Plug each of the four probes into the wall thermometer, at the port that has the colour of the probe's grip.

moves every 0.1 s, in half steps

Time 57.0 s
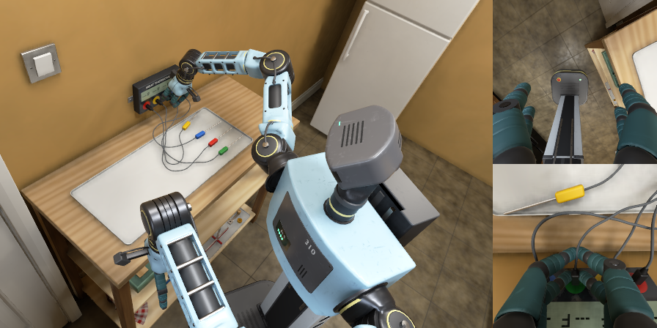C548 R471710505473594520440500420000t518498631i519507633m481511631r481490631e551632461 L491677321500600500459500591112t519566631i519434631m481434631r481566631e536640262

R490506508
R485508511
R483508512
hold
hold
hold
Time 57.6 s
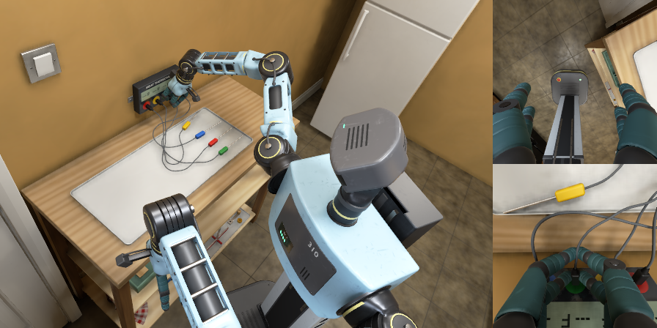C548 R470710505473594521440500420000t519498631i519507633m481511631r481490630e549634462 L492677321500600500459500591112t519566631i519434631m481434631r481566631e536640262

R497502503e510504500
R505498497
R507498496
hold
hold
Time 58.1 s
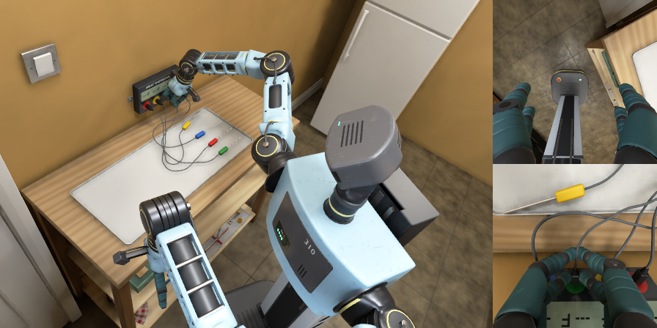C548 R471710505473594521440500420000t518498631i519507633m481511631r481490630e551633462 L491677322501600500459500591112t519566631i519434631m481434631r481566631e536640262

R503496497
hold
Rt500532474m500455460r500545460
Rt500522483i500462468m500464473r500536473
Rt500499496i500489491m500487493r500512493
Rt500482500i500513498m500508500r500491500
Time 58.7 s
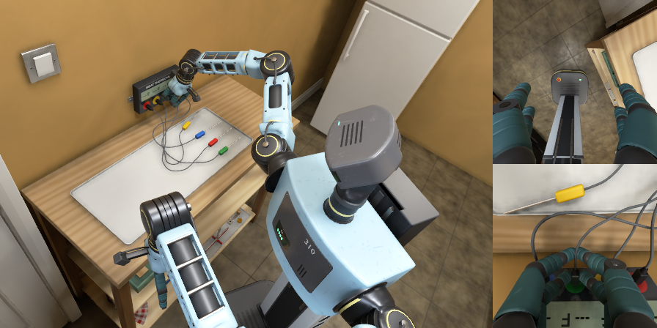C548 R471710505473594520440500420000t518496630i519506632m481512631r481489631e551633462 L491677322500600500459500591112t519566631i519434631m481434631r481566631e536640262

Rt500481500i500518499m500511500r500488500
R504498499t500485502i500521501m500512501r500487501
Rt500493501i500511501m500508501r500492501
Ri500503500m500503500r500497500
R502494499i500499500m500499500r500501500
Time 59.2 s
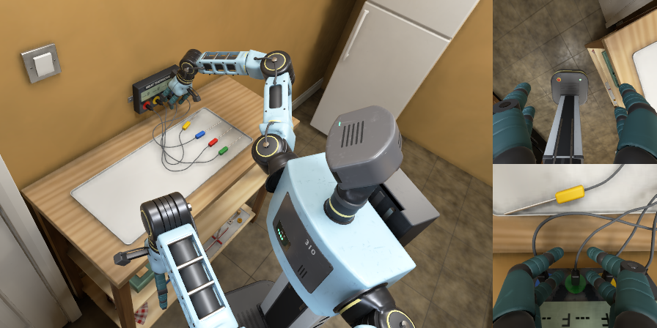C548 R471710504473594520440500420030t518478631i519523631m481523631r481477631e551633462 L491677321500600500459500591112t519566631i519434631m481434631r481566631e536640262

R510470492m500499500r500501500
R523444483
R542420471
R557410460
R567408452
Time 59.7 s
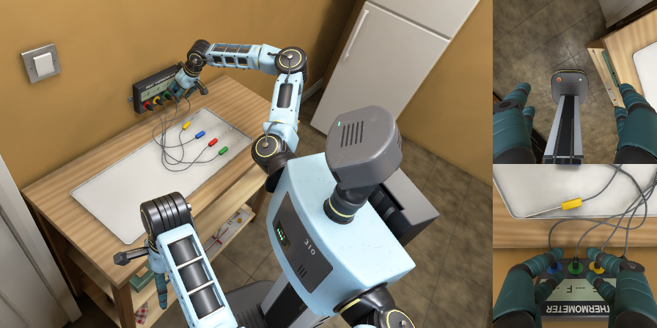C548 R478696499473594521439500420029t518478631i519522631m481522631r481478631e560626458 L491677321501600500459500591112t519566631i519434631m481434631r481566631e536640262

R568414448500498500500e582472466
R561428453e584524485
R548444464e570572507
R531466481e542572514
hold
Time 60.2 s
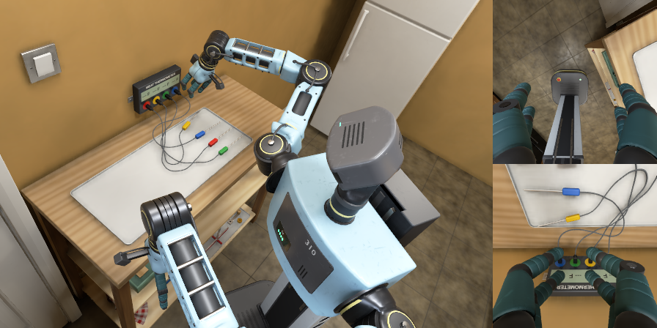C548 R489682491472594521440500420029t518478631i519522631m481522631r481478631e577631455 L491677322500600500459500591112t519566631i519434631m481434631r481566631e536640262

hold
hold
hold
hold
hold
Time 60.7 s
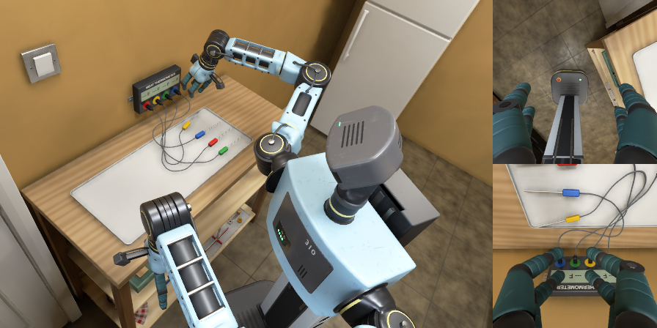C548 R489682491473594521440500420029t518478631i519522631m481522631r481478631e577633456 L491677321500600500459500591112t519566631i519434631m481434631r481566631e536640262

hold
R504500501
hold
R504498499
hold
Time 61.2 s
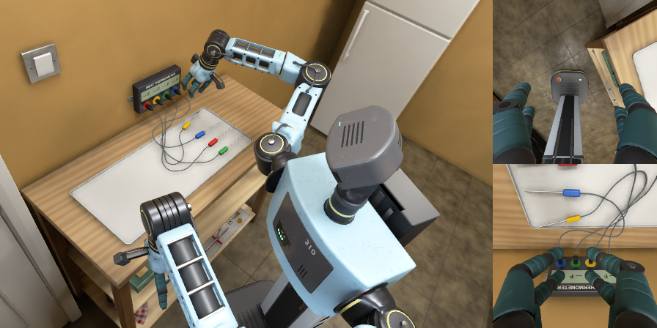C548 R489683491473594521440500420029t518478631i519522631m481522631r481478631e577633456 L491677321500600500459500591112t519566631i519434631m481434631r481566631e536640262

hold
hold
hold
hold
hold
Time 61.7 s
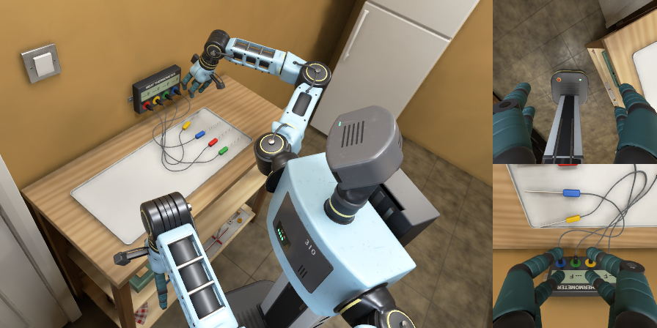C548 R489683491473594521440500420029t518478631i519522631m481522631r481478631e577633456 L491677321500600500459500591112t519566631i519434631m481434631r481566631e536640262

done
